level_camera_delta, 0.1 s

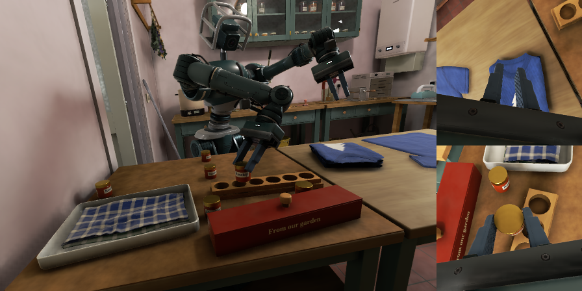R 51 189 492, -57 74 -37, -55 0 84, 39. L 390 40 656, 13 88 -45, -79 36 49, 18. Base. Camera 1105, -2 26 97, 100 8 0

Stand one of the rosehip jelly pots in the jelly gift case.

R534506529500512500490 L500500500 B500500500
